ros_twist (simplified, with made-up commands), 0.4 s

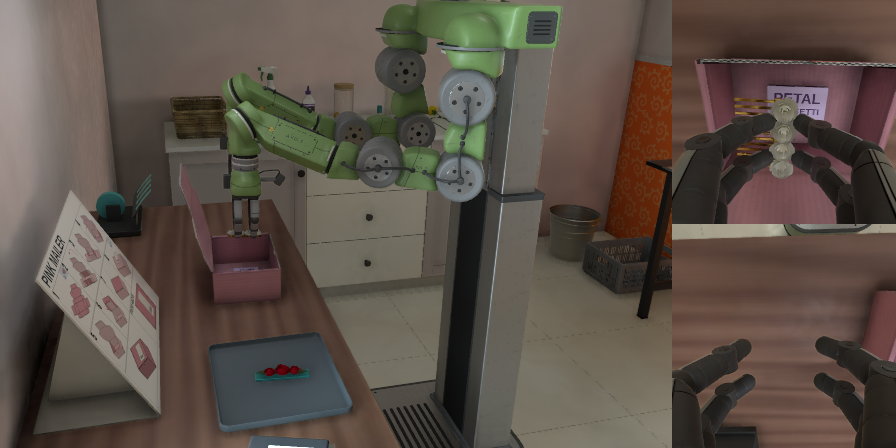R 503 -230 951, 3 0 -100, 0 100 0, 55, tips 18 -36 146, 18 35 147, -18 36 146, -18 -35 147. L 522 11 922, 4 0 -100, 5 100 1, 15, tips 18 15 146, 18 -16 146, -18 -18 146, -18 15 146. Base. Camera 678 1402 1475, -24 -90 -36, -97 25 2

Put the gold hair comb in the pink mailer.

right_twist: {linear: {x: 0.000, y: 0.000, z: 0.000}, angular: {x: 0.00, y: 0.00, z: 0.00}}
right_gripper: {position: 0.055}
right_thumb: {thumb_x: 0.000, thumb_y: 0.000, thumb_z: 0.000}
right_index: {index_x: 0.000, index_y: 0.000, index_z: 0.000}
right_middle: {middle_x: 0.000, middle_y: 0.000, middle_z: 0.000}
right_ring: {ring_x: 0.000, ring_y: 0.000, ring_z: 0.000}
left_twist: {linear: {x: -0.001, y: 0.003, z: -0.124}, angular: {x: 0.00, y: 0.00, z: 0.00}}
left_gripper: {position: 0.000}
left_thumb: {thumb_x: 0.000, thumb_y: 0.000, thumb_z: 0.000}
left_index: {index_x: 0.000, index_y: 0.000, index_z: 0.000}
left_middle: {middle_x: 0.000, middle_y: 0.000, middle_z: 0.000}
left_ring: {ring_x: 0.000, ring_y: 0.000, ring_z: 0.000}
cmd_vel: {linear: {x: 0.000, y: 0.000}, angular: {z: 0.000}}
